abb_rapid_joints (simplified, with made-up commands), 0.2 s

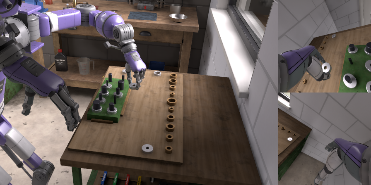R joints 29 116 21 112 104 -66 32, 457 -337 326, 0 0 -100, 100 0 0, 96, tips 15 -12 123, 21 106 124, 4 106 125, -13 107 122. L joints 114 69 -87 111 87 -52 2, 514 226 108, 1 0 -100, -77 64 -1, 21, tips 15 -22 124, 15 -71 125, 6 -45 63, -10 -43 55. Torso joints 413. Base. Camera 742 -783 690, -17 84 -51, 97 22 4
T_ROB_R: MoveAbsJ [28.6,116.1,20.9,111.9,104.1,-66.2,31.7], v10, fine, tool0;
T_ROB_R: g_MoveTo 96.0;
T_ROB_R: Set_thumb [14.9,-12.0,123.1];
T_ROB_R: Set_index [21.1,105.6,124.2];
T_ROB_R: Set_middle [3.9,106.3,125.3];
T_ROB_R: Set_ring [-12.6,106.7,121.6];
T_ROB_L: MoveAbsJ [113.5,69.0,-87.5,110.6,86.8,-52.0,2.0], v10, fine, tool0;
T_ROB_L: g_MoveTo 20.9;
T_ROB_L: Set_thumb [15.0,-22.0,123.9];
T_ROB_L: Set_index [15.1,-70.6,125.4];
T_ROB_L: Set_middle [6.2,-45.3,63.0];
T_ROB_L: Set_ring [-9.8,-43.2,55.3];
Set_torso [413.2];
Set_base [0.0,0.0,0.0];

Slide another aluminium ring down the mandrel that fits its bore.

T_ROB_R: MoveAbsJ [28.6,116.1,20.8,111.9,104.0,-66.2,31.7], v10, fine, tool0;
T_ROB_L: MoveAbsJ [113.8,77.6,-86.6,112.4,93.2,-53.1,-6.6], v300, fine, tool0;
T_ROB_L: g_MoveTo 5.4;
T_ROB_L: Set_thumb [16.0,-37.5,120.5];
T_ROB_L: Set_index [17.4,-53.4,120.5];
T_ROB_L: Set_middle [6.2,-45.3,62.9];
T_ROB_L: Set_ring [-9.8,-42.4,55.8];
